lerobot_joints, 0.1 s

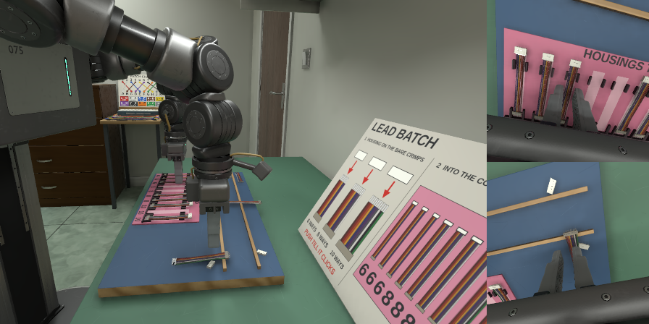R joints 103 14 -125 73 -62 21 -47, 621 -194 62, 0 0 -100, 31 -95 0, 15. L joints 100 20 -116 124 -67 -5 29, 412 153 36, 2 1 -100, 30 -95 0, 15. Torso joints 643. Camera 750 -638 339, -16 95 -28, 98 18 2
{"right_j1.pos": 102.7, "right_j2.pos": 14.0, "right_j3.pos": -125.1, "right_j4.pos": 73.4, "right_j5.pos": -62.3, "right_j6.pos": 20.8, "right_j7.pos": -47.2, "right_grip.pos": 14, "left_j1.pos": 99.9, "left_j2.pos": 19.9, "left_j3.pos": -115.8, "left_j4.pos": 124.3, "left_j5.pos": -66.8, "left_j6.pos": -5.3, "left_j7.pos": 28.8, "left_grip.pos": 14, "t1.pos": 642.9}

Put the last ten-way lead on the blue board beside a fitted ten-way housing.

{"right_j1.pos": 102.7, "right_j2.pos": 14.0, "right_j3.pos": -125.1, "right_j4.pos": 73.4, "right_j5.pos": -62.3, "right_j6.pos": 20.8, "right_j7.pos": -47.2, "right_grip.pos": 14, "left_j1.pos": 101.3, "left_j2.pos": 20.9, "left_j3.pos": -115.1, "left_j4.pos": 124.2, "left_j5.pos": -67.3, "left_j6.pos": -3.5, "left_j7.pos": 30.9, "left_grip.pos": 0, "t1.pos": 642.9}
